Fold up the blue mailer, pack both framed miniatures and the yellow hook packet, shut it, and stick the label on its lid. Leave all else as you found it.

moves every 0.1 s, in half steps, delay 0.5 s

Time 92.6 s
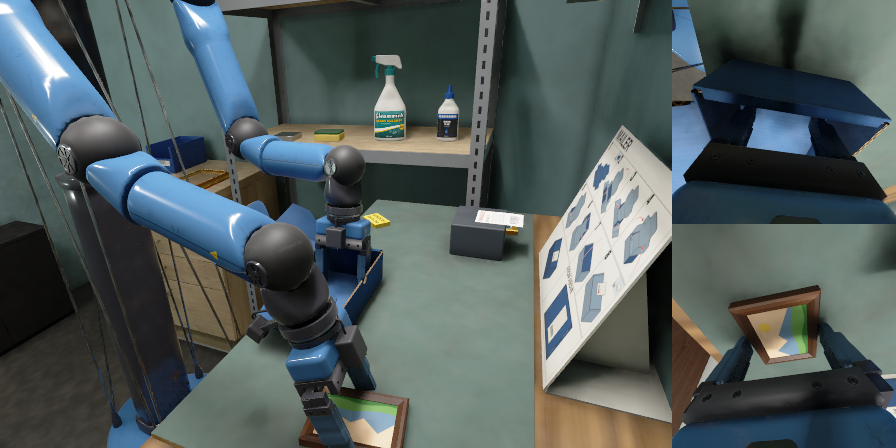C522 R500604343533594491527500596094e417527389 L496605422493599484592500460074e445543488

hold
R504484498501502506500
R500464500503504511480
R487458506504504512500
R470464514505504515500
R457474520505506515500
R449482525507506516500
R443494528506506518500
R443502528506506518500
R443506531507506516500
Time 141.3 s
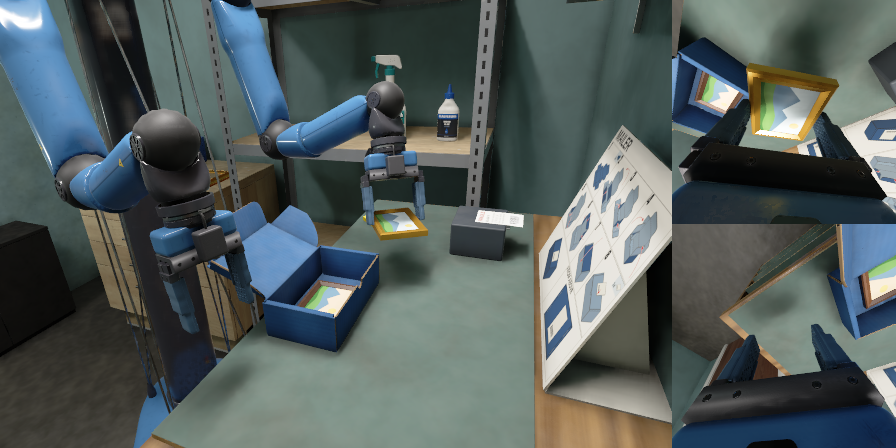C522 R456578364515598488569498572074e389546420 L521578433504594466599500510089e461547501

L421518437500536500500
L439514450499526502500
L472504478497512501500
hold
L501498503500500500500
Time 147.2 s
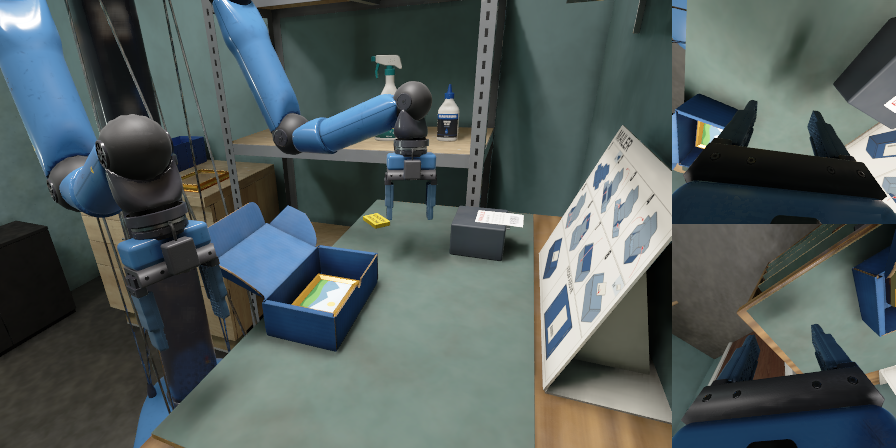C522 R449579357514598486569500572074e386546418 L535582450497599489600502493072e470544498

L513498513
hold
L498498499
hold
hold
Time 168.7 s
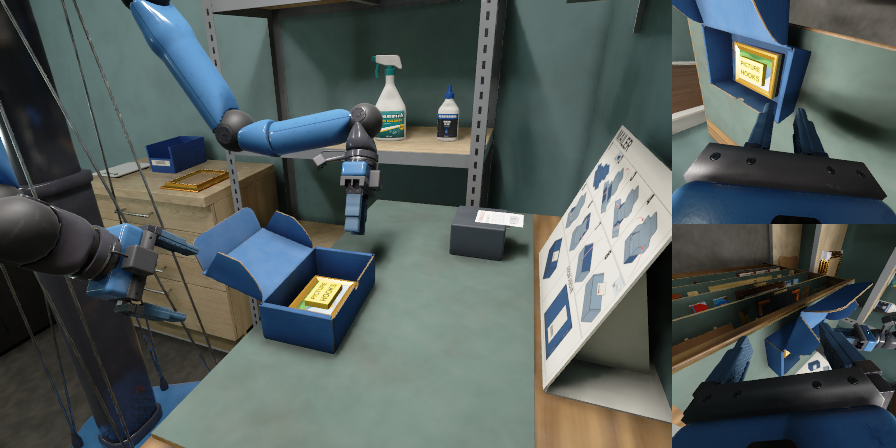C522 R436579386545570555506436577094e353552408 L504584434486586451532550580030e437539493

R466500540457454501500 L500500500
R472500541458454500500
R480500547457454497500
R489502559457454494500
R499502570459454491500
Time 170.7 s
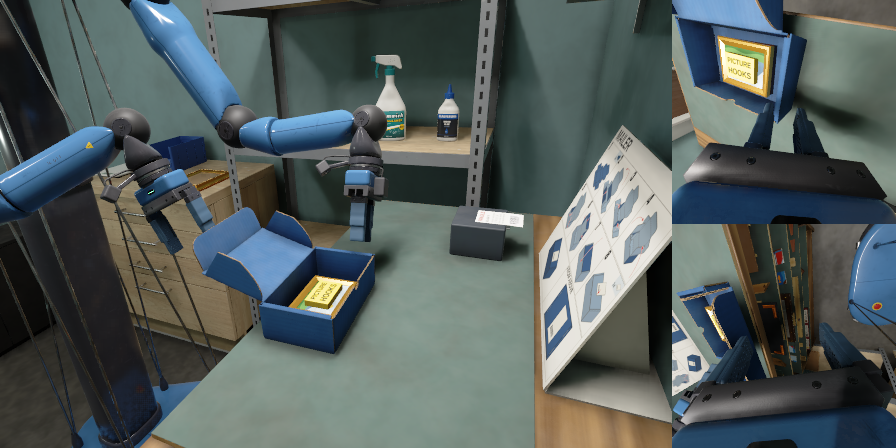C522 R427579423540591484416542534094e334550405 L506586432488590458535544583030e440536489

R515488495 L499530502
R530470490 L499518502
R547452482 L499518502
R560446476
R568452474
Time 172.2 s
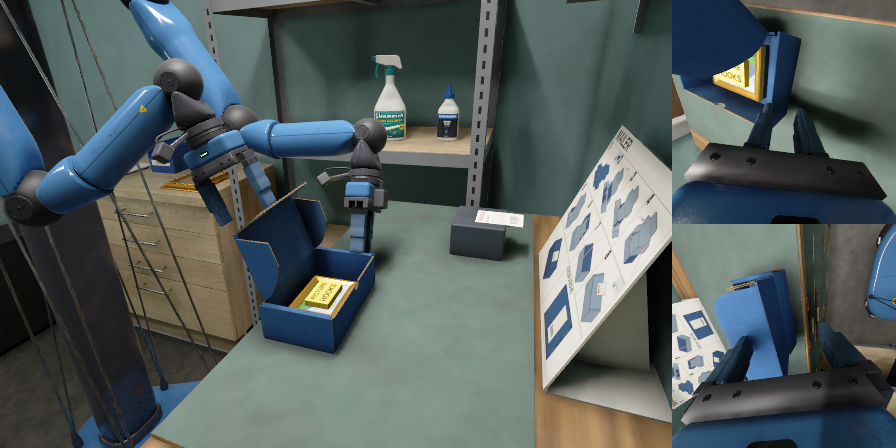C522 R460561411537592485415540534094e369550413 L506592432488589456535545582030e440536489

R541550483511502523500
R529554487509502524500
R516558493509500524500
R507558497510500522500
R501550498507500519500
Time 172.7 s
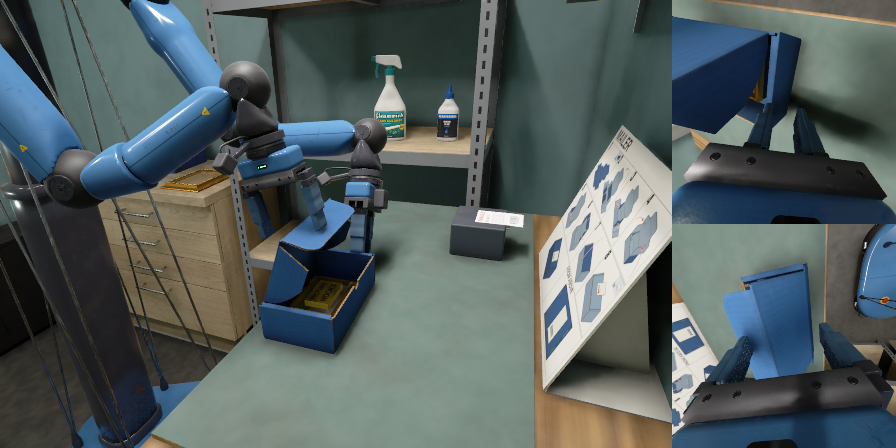C522 R479568403521597492409522536094e391541410 L506592432488589456535545582030e440536489

R501542498503500514500
R506538499504502509500
R509532496503502507500
R520512491498500496500
R532492487492500483500
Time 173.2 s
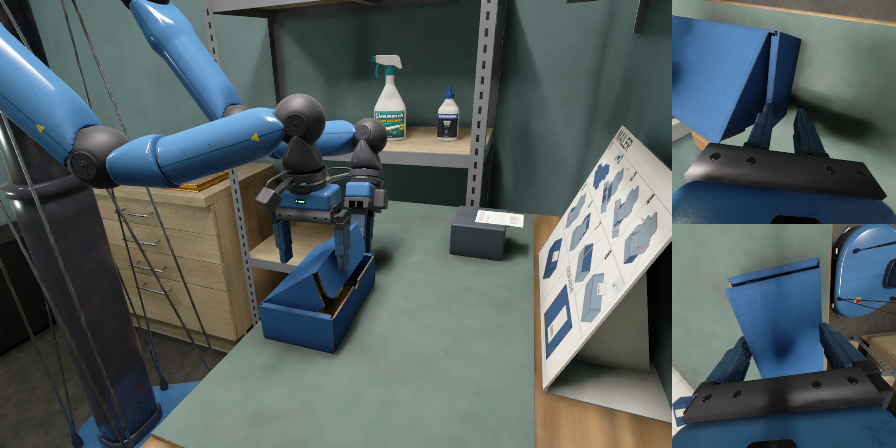C522 R485581400500600500407500537094e406532406 L506592432487589456535545582030e440536489

R537482485490500478500
R536482487492500479500 L498514499
R527502491 L499500502
R515522495498500496500 L500484504
R507528497 L506466513
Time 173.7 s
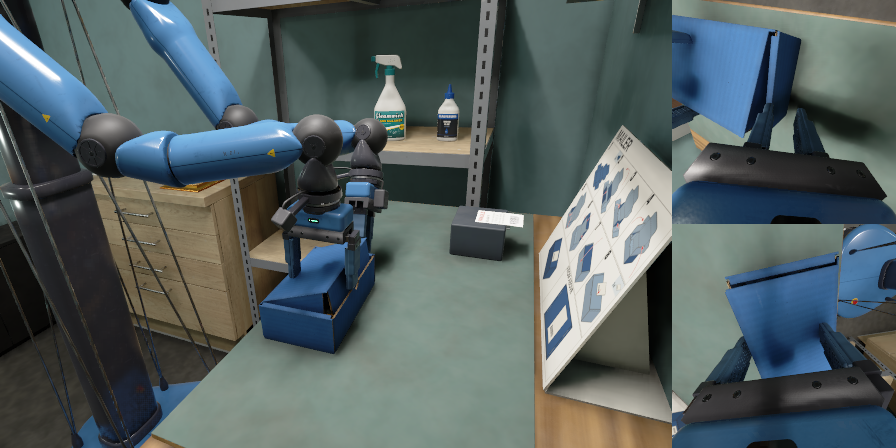C522 R489587399499600501407499537094e411528405 L506592432487589456535545582030e440536489

R501526498 L510458522
R500516500 L506472518
hold
hold
hold
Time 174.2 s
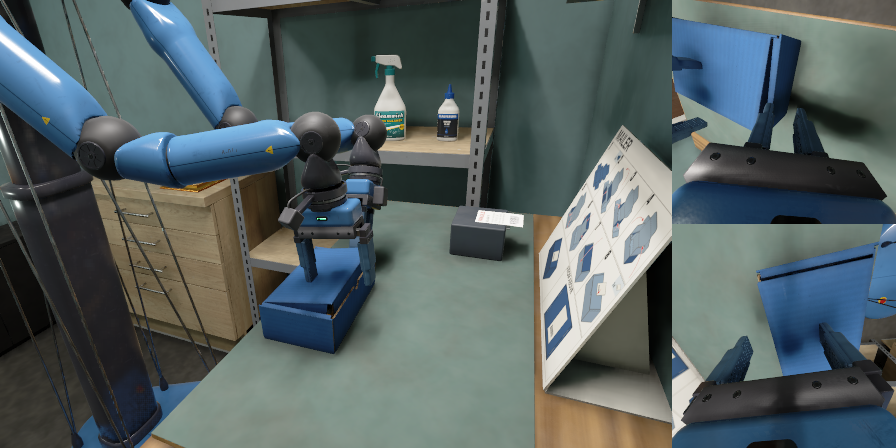C522 R496587396511599496408512537094e410529406 L506590433488590457535544582030e440537490

hold
hold
R500486500501504498500 L495476535497488498500
R500464504504508498460 L490452569491474495500
R497444520505514496460 L485446585491470492500
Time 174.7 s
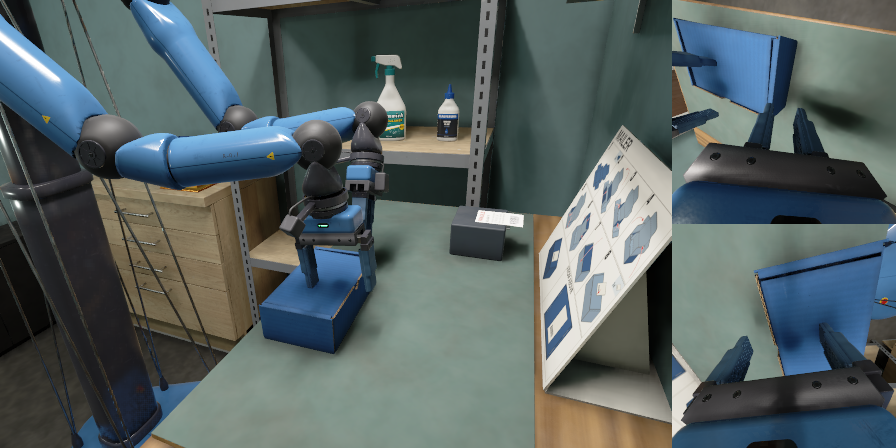C522 R496589396511599496408512537094e410528405 L507585436488590458535544583030e440537491

R493436538506516494460 L482444586493470493500
R490432557508518495500 L483444584491468495500
R491434572509520496460 L486446583491468495500
R490436576511524497460 L487448581491470495500
R489436578512528496469 L487448581493470493500
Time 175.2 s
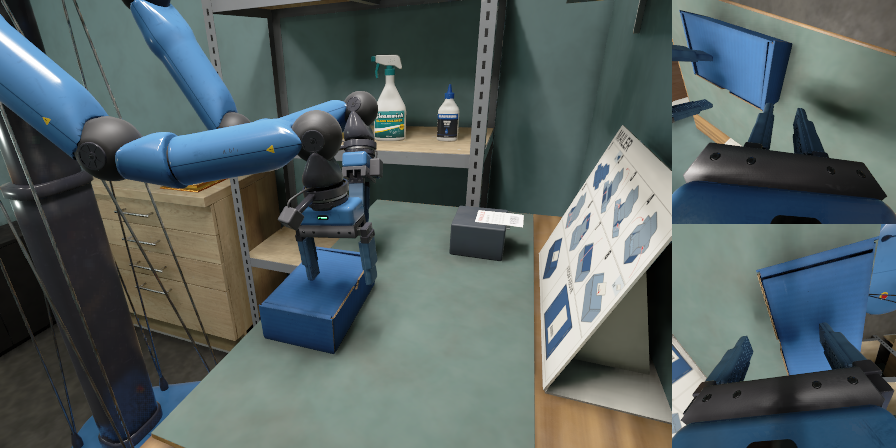C522 R496584397511599497410511541094e410529405 L506578446496588453526546585030e435541496

R491436579513528494500 L487446581493470493500
R489436578515528495500 L486444583491470495500
R489434578515530495500 L486444583491468495500
R489436578513530494500 L484446582493468493500
R489436578513530494500 L486446583493470493500
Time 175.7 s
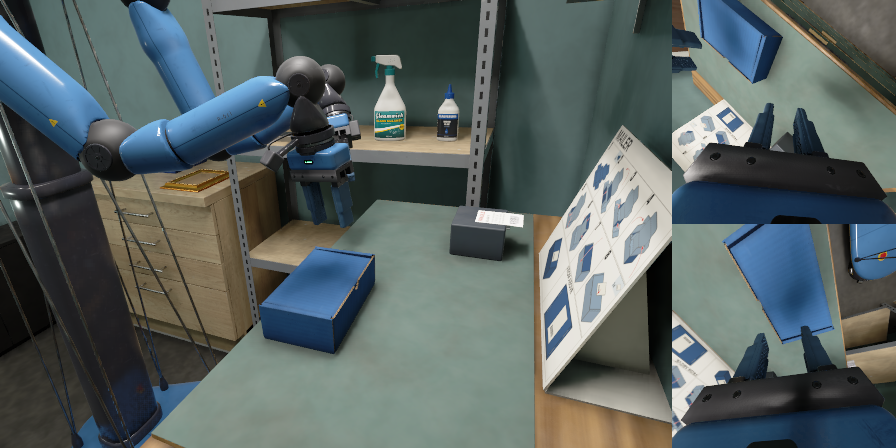C522 R494565414516599503421512560040e408530411 L502563469516584449504552586030e421547506

R490434576515530495500 L487446581491470495500
R492434577515530491500 L489446583491468495500
R491440572515526488500 L489450578493470493500
R493464545510516492500 L492468547496482495500
L496488514
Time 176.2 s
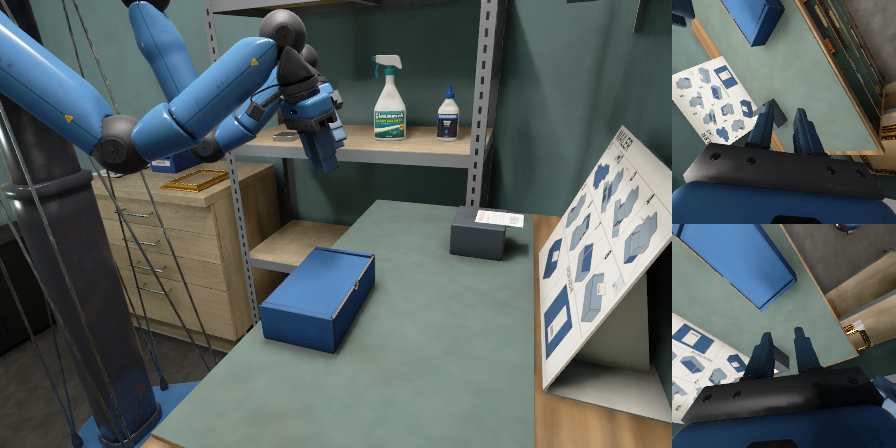C522 R491547436524597509442507581030e408530419 L498548491537578450483558579030e413549512

hold
hold
hold
hold
hold
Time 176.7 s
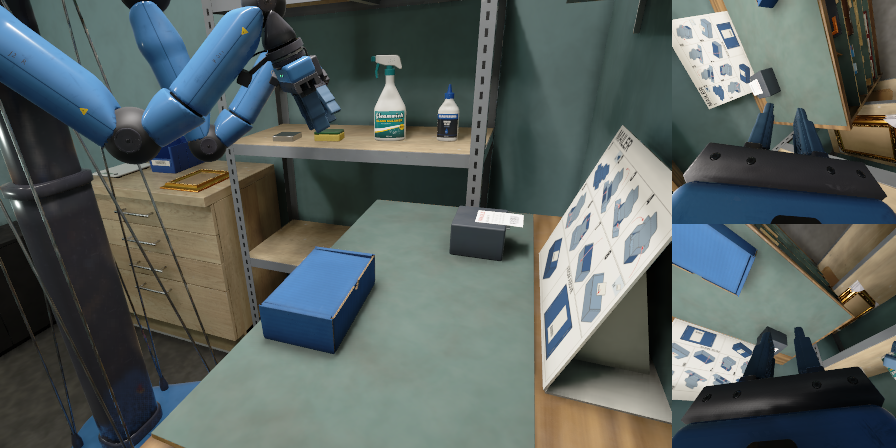C522 R489533453534593513461501592030e409528427 L495536509552573456469564570030e412550516

L499500502
hold
R500502500 L500504500
R500512500e498514499 L500512500e500512500
R498526499e500528500 L500524500e502528501
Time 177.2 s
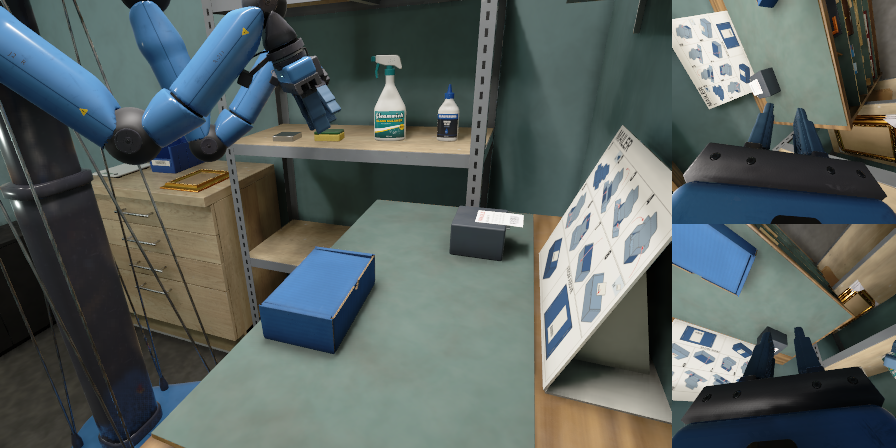C522 R489533452534593514461500592030e409528427 L495536509551573456469564570030e412550516

R500538500e498540499 L500538500e502538501
R500546500e497544498 L500546500e497542498
R500550500e497546498 L500550500e494542499
R500546500e497544498 L500548500e497542498
R498542499e498542499 L498542499e498540499
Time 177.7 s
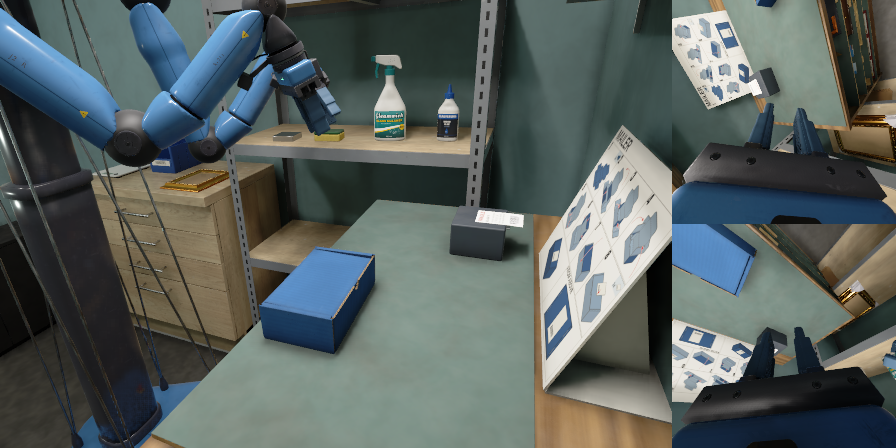C522 R489536453534593514461501592030e408529427 L495539509552573456469564570030e411551516

R498540499e498542499 L498538499e500540500
R500538500e500540500 L500538500e502540501
R500538500e500540500 L500538500e502540501
R500538500e500540500 L500540500e500540500
R500540500e500540500 L500540500e500540500
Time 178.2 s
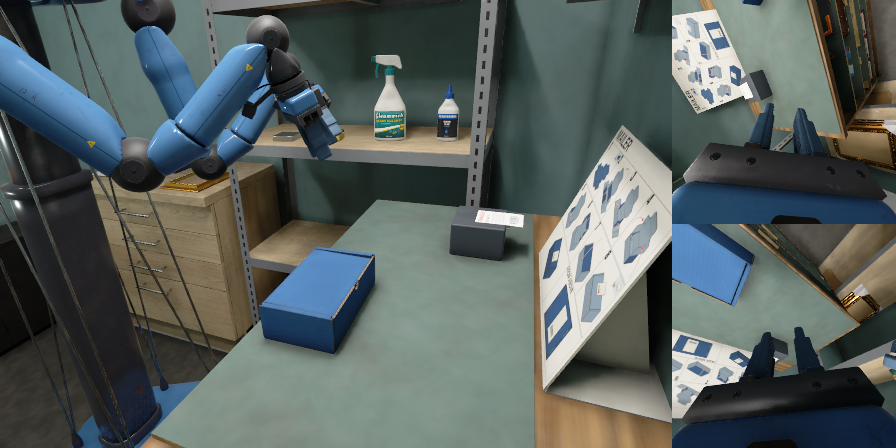C522 R489548453534593514461501592030e408541427 L496551509551573456469564570030e411562516

R500538500e500540500 L498538499e502540501
R500538500e500540500 L498538499e502540501
R500534500e502540501 L500534500e503540502
R499524502e504534500 L499524502e511536505
R499510502 L499512502
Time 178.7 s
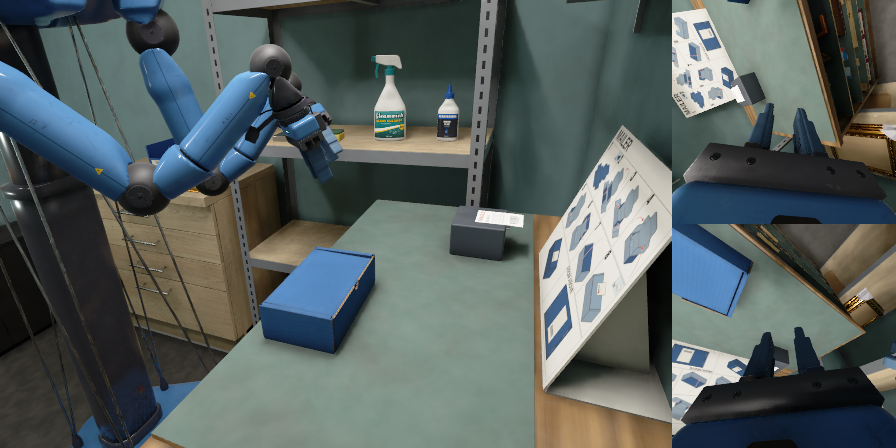C522 R489560453534593514461501592030e408552427 L496563509551573456469564570030e411573515

R500502500 L500502500
hold
hold
hold
hold
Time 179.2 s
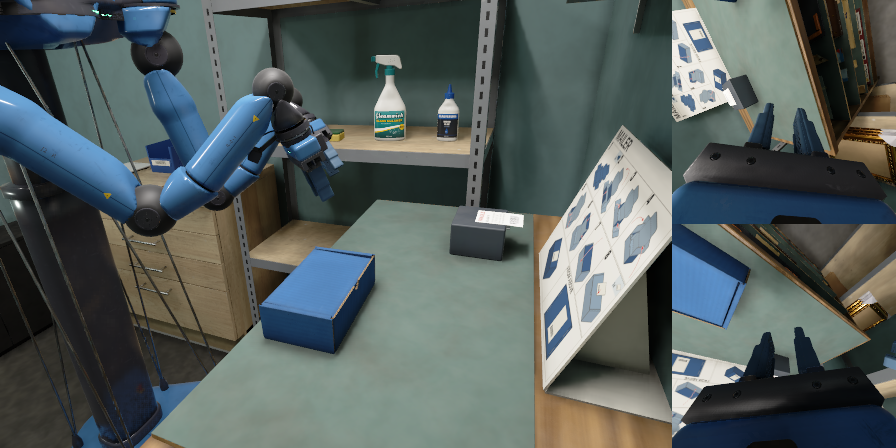C522 R489568453534593514461500592030e409563427 L495571509551573456469564570030e412584516

R500500500 B500502495
B500507486
B499514475
B499520465
B500526454
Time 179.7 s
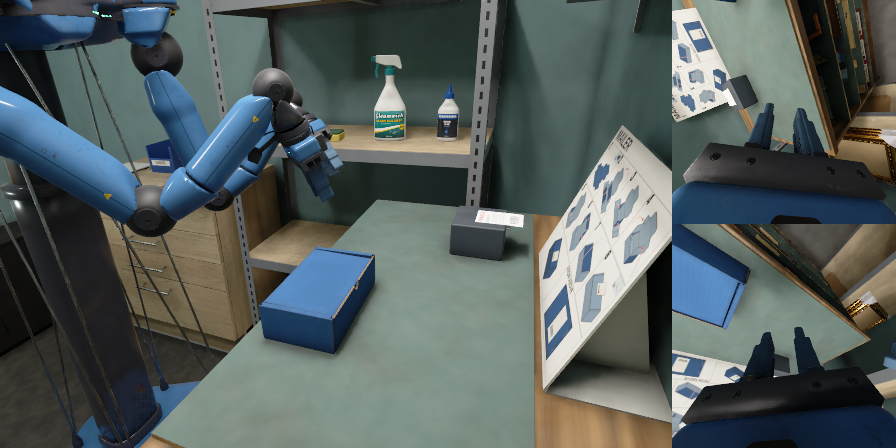C522 R489568453534593514461501592030e409563427 L495571509552573456469564570030e412585516

B500531445
B500534438
B501537432
B501540427
B501542424
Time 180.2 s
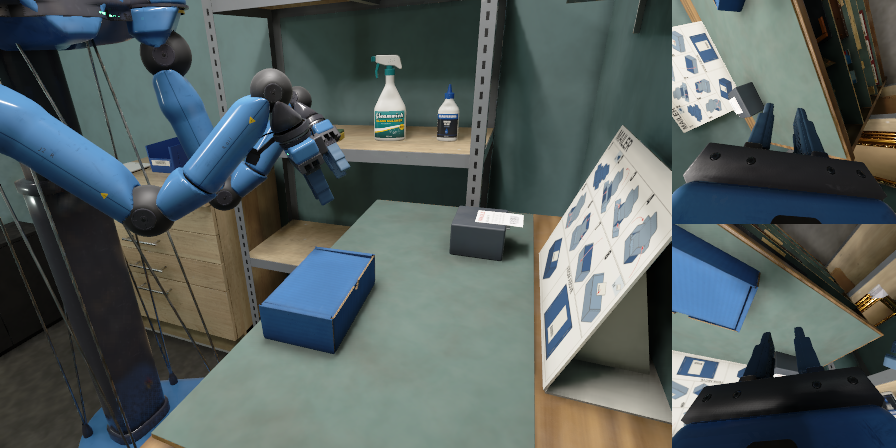C522 R489568447535593511469500595030e408563429 L501571502547573451475564573030e417585517

B501542423
B501542424
B501540426
B501538430
B500535437
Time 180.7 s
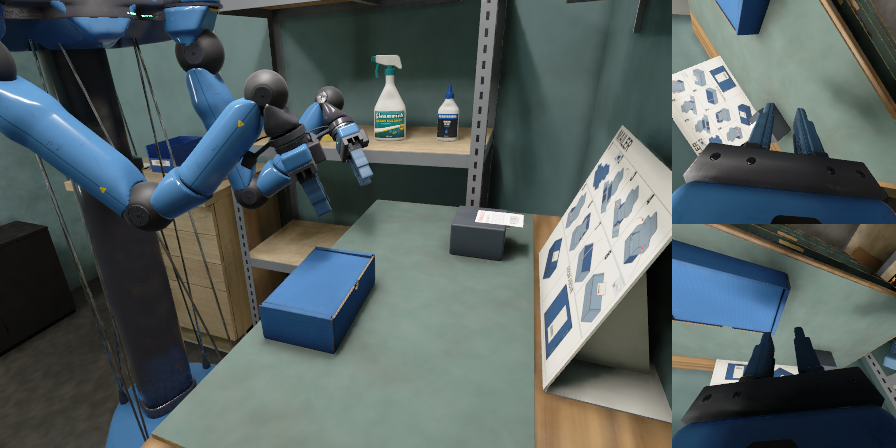C522 R489568431536593502494500600030e406563434 L515571481533573441495564577030e436585517

B500531444
B500526453
B500520462
B499515472
B500509484
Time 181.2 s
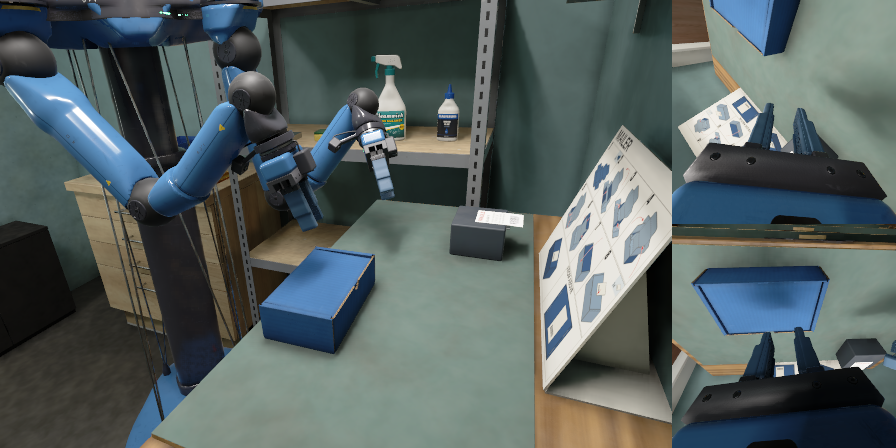C522 R485568414535593491523501597030e405563440 L523571455515573434516564575030e458585511

hold
hold
hold
hold
hold
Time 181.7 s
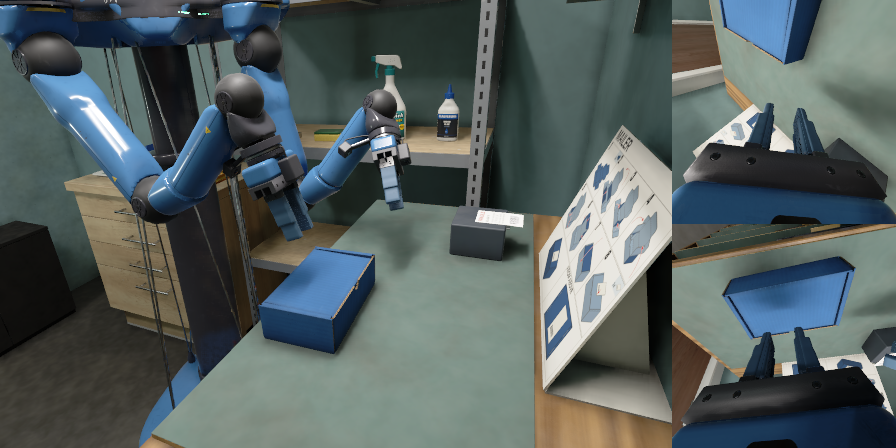C522 R480569405534593486537501593030e405563444 L524572440505573432527564572030e469585505

hold
hold
hold
hold
hold
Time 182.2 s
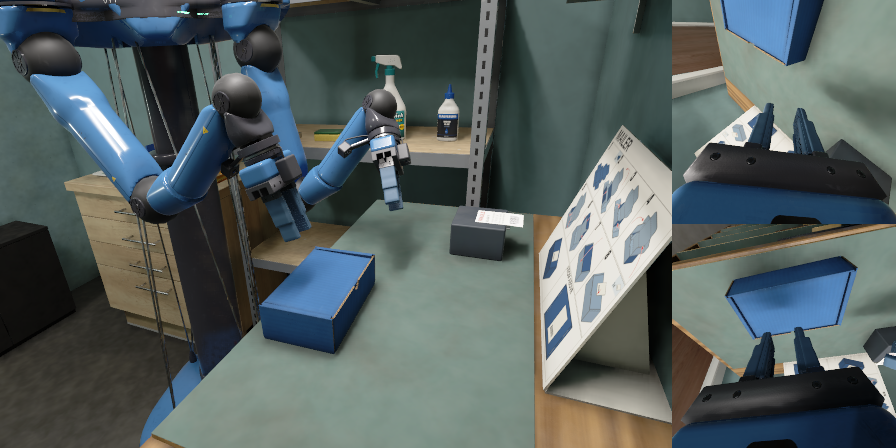C522 R480568405534593486537500593030e405563444 L524571440505573432527564572030e470585504

hold
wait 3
R498500499 L541504514501504503500
R497500498 L582508527500506507500
R498500499 L598510532499506509500
L599512531499506506500
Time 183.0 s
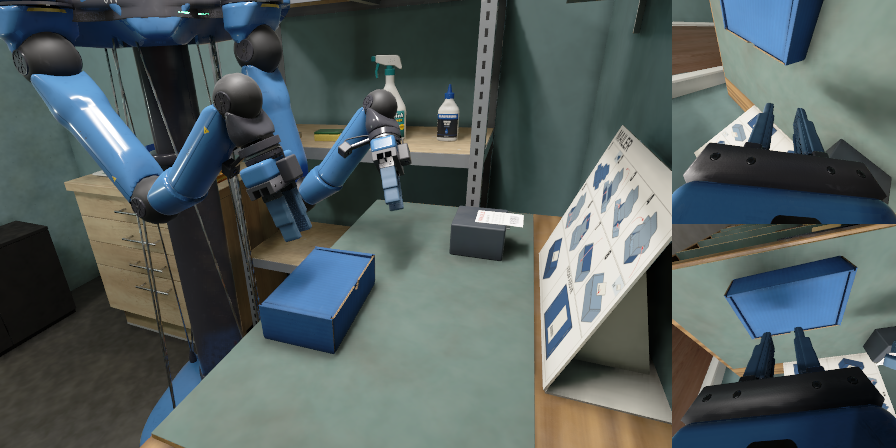C522 R480568405534593486537501593030e405563444 L524571440505573432527564572030e470585504

L596510531497504505500
L593508532498504503500
L594508530500504504500
L594508530501506506500
L594510530502508508500
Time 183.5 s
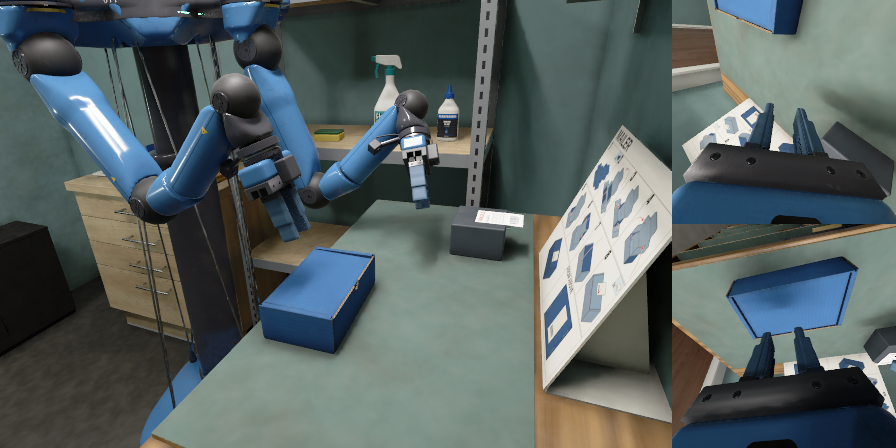C522 R479568404534593486537501593030e405563444 L541573445498573432527566570030e481582503

L595510528504508509500
L593510529505508508500
L586508528505508508500
L572506524505508508500
L559506518503506507500
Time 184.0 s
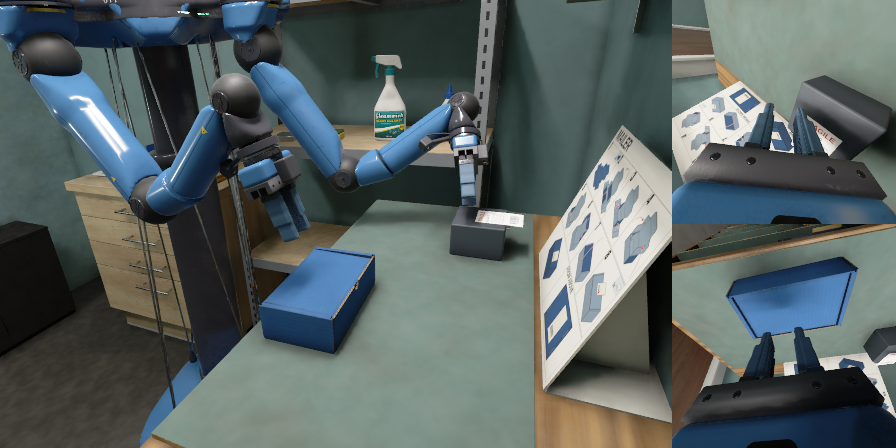C522 R479568405534593486537500593030e405563444 L567576454490572431527568568030e501572505

L554506515
L549504516502502501500
L527502510502502501500
L508500503
hold
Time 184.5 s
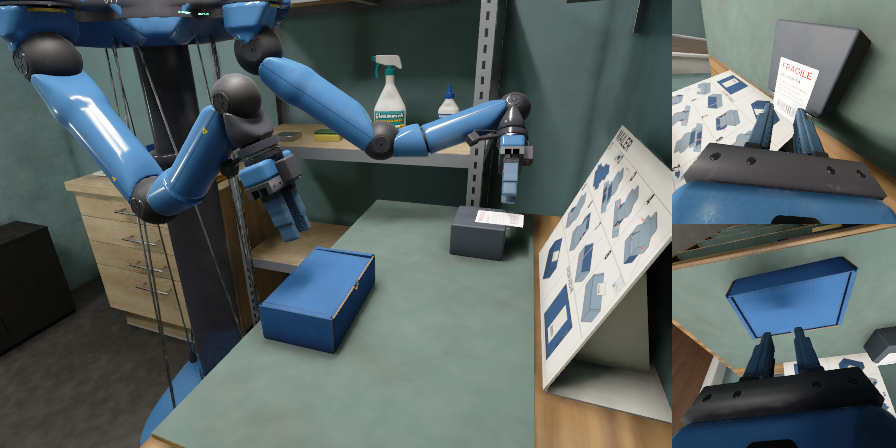C522 R479568405534593486537501593030e405563444 L591578461477572435527569567030e524552506

hold
hold
hold
L500504500
L498528496
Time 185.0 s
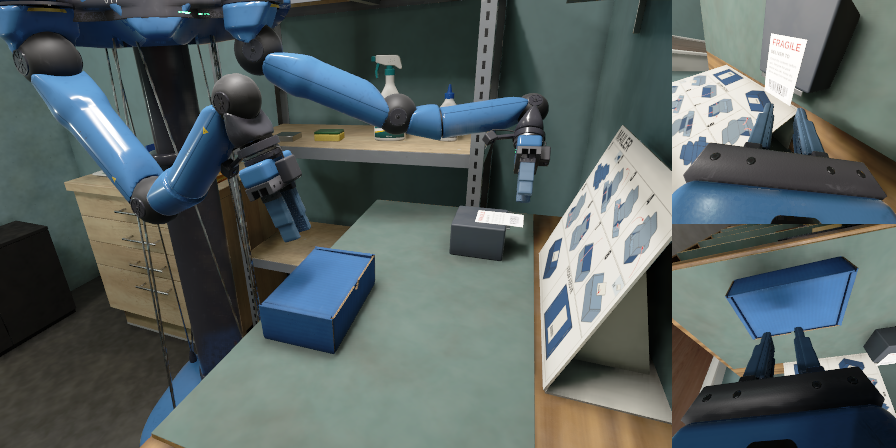C522 R479568405534593486537501593030e405563444 L599579464475572435527569567030e534536507

L494548491500498500500
L488540481
L487520471
L486506465
L487502468500500500470
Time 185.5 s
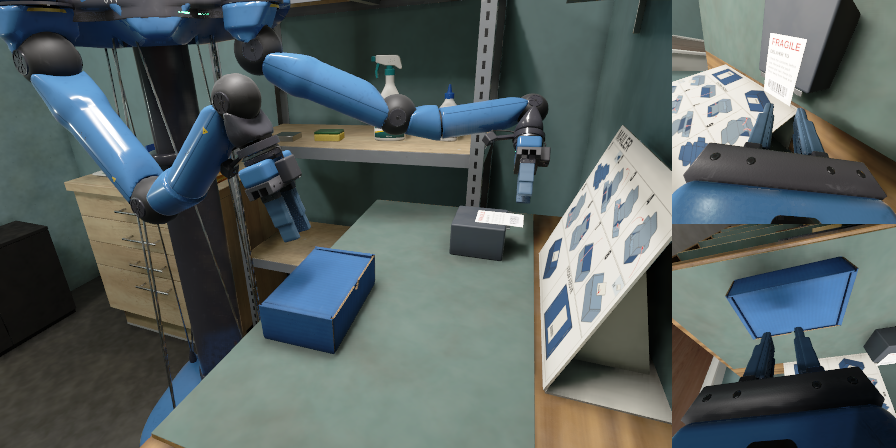C522 R479568405534593486537501593030e405563444 L599580463475572435527569567030e534537507

L491498480
L497496493
L500494500
L500494500
hold
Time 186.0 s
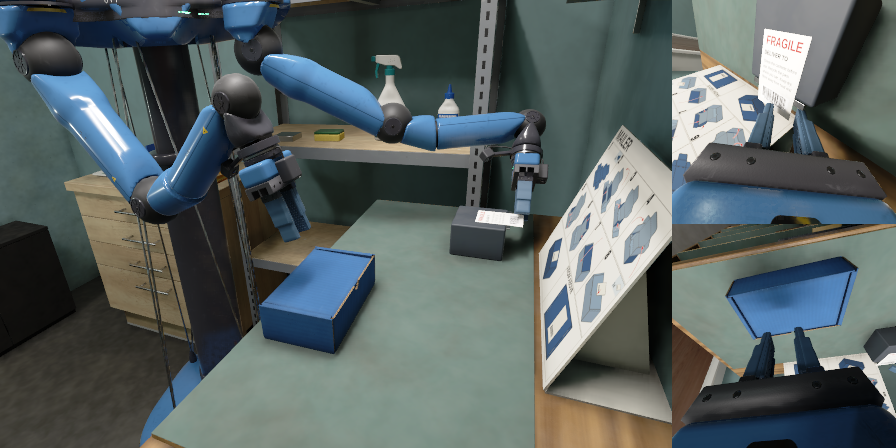C522 R479568405534593486537501593030e405563444 L595588456475572435526569567030e531541504

L498504496
hold
hold
hold
L492490502
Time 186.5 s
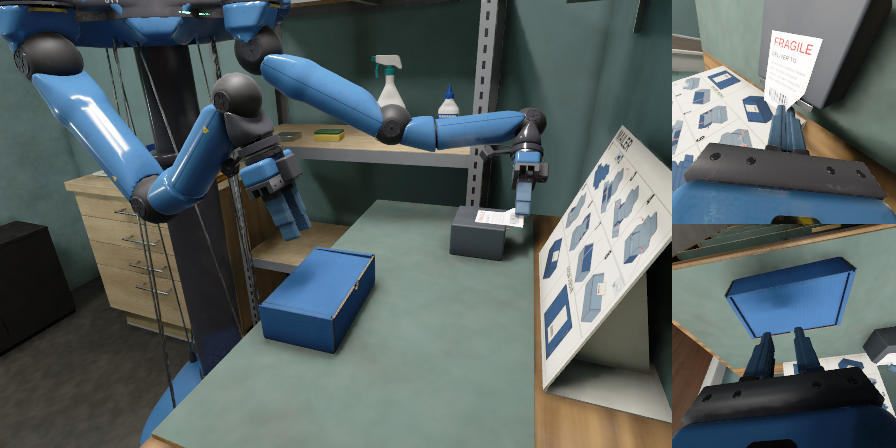C522 R479568405534593486537501593030e405563444 L595586455475572435526569567000e530542503

L486474503497500501500
L484460507
L480454509497500501500
L480444509496500502500
L476442504494498501500
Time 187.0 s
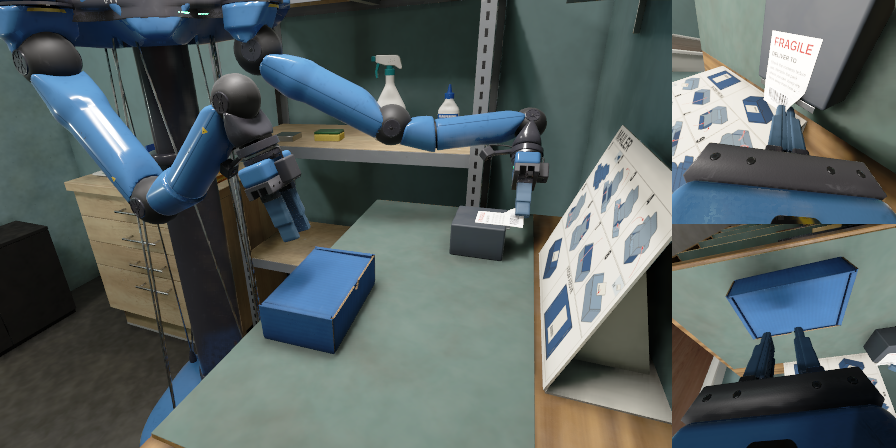C522 R479568405534593486537501593030e405563444 L595586455475572435526569567000e530542503

L456458487490494496500
L428482467489492495500
L410494456488494500500
L402500453489498503500
L402504453490502505500
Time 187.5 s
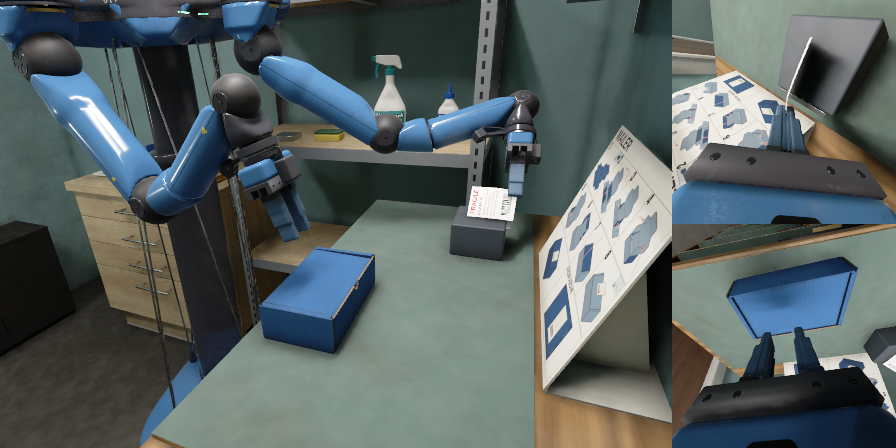C522 R479568405534593486537501593030e405563444 L590574457475570433525571565000e527547504

L405504453492506509500
L405506453494508510500
L403506452492508509500
L403504452490504508500
L403504452490502505500
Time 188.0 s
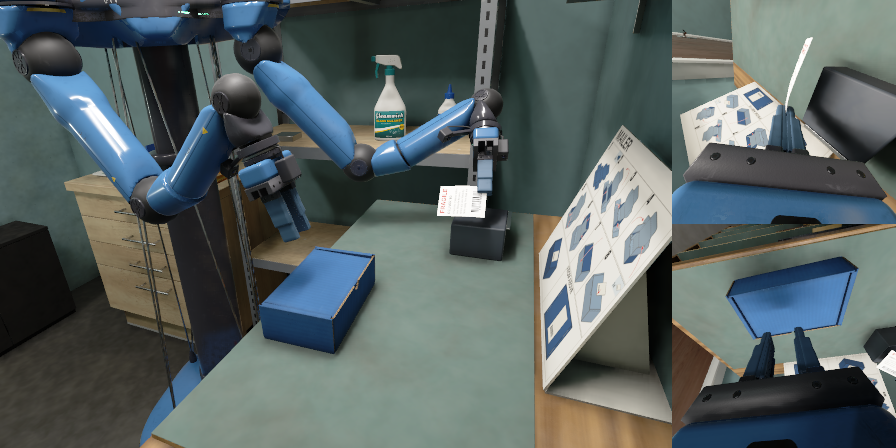C522 R479568404534593486537501593030e405563444 L568570447480564426523577560000e511565503

L402504453490500505500
L404504454488500504500
L406504454488500504500
L406504454488500504500
L405504453488500504500
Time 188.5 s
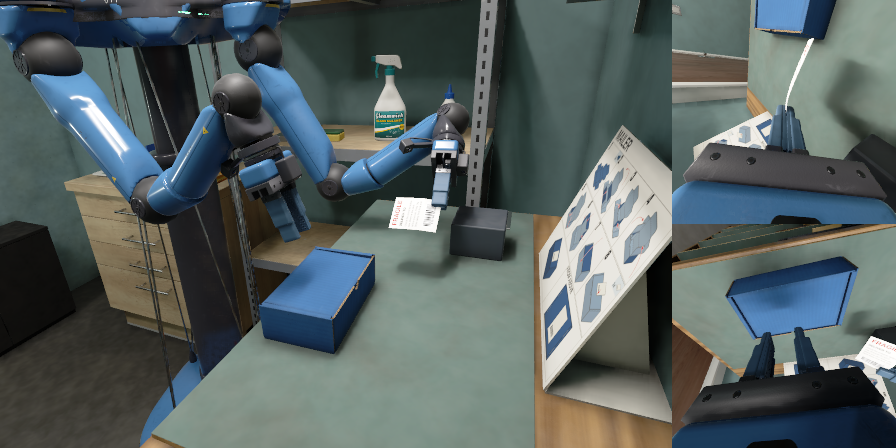C522 R479569405533593486537501593030e405563444 L542571434472557423520582553000e494576500

L407506452488500504500
L424512436492500505500
L444516423496500502500
L470512446
L493506481
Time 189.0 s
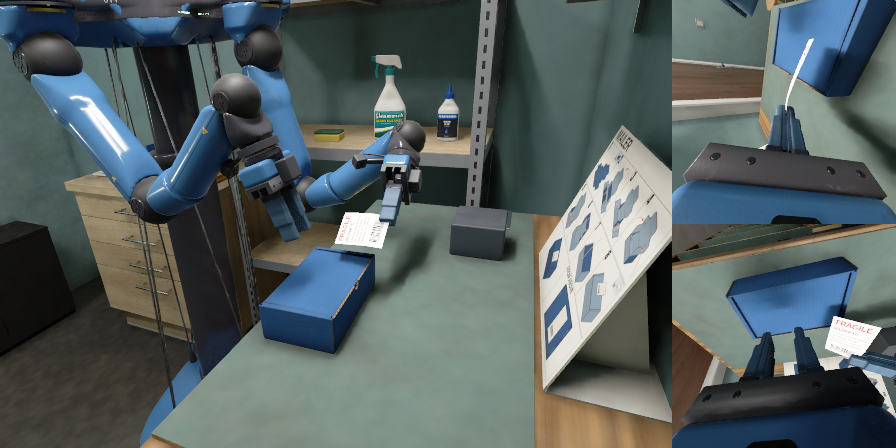C522 R479568405533593486537501593030e405563444 L515573421471547417516588544000e473584502

hold
hold
L500498500
hold
hold
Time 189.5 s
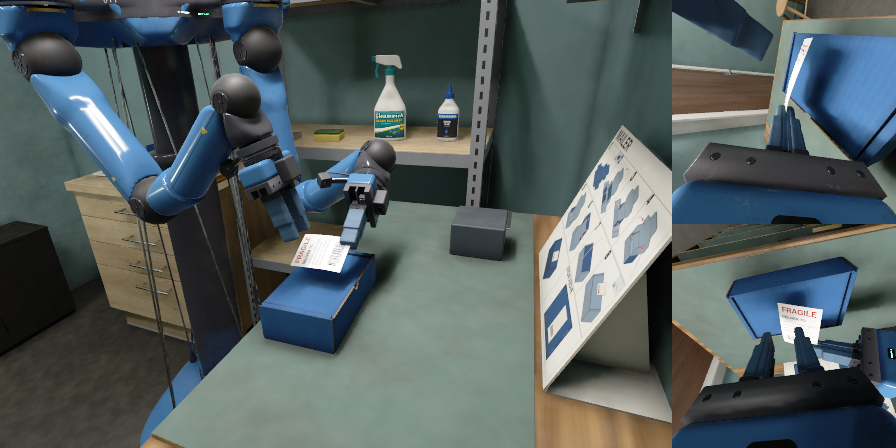C522 R479568404534593486537501593030e405563444 L499576406470543415514590540000e463586503

hold
R501520506502500504500 L499520494
R503540511505500510500 L496538491
R503546514506500513500 L495540492
R503544514506500513500 L496532495
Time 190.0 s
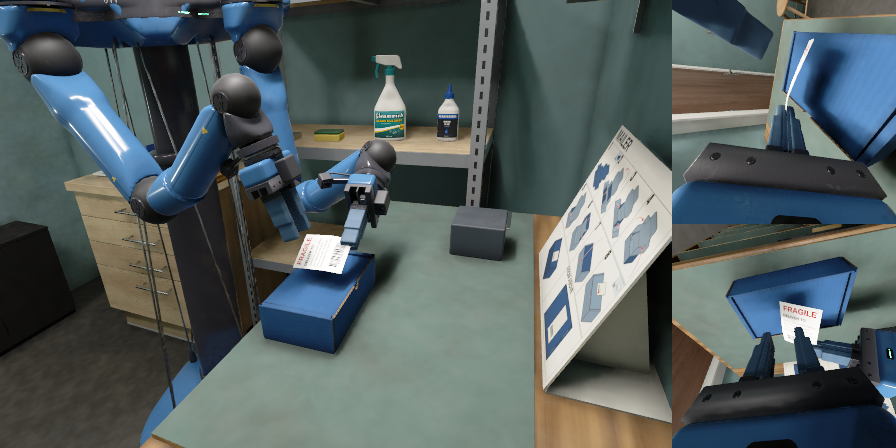C522 R479568405534593486537501593030e405563444 L500576406470543415514590540000e463586503

R502546513506500513500 L497528498
R503546511504500512500 L500524500
R502542508502500508500 L500514500
R501536503
R498528499
